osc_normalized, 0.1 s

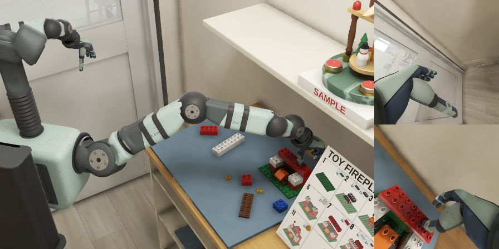R 316 -777 89, -1 0 -100, 71 -70 -1, 43, tips 13 11 105, 20 66 105, 5 67 105, -8 34 55. L 517 57 233, 0 0 -100, -100 0 0, 81, tips 13 10 103, 18 -89 104, 3 -89 105, -11 -90 102. Base. Camera -806 -761 1063, 75 25 -61, 28 -96 -5

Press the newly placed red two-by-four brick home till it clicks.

[-0.002, 0.004, 0.014, 0.000, 0.000, 0.000, -0.01, 0.000, 0.000, 0.000, 0.000, 0.000, 0.000, 0.000, 0.000, 0.000, 0.000, 0.000, 0.000, -0.002, 0.005, 0.001, 0.000, 0.000, 0.000, -1.00, 0.000, 0.000, 0.000, 0.000, 0.000, 0.000, 0.000, 0.000, 0.000, 0.000, 0.000, 0.000, 0.000, 0.000, 0.000]
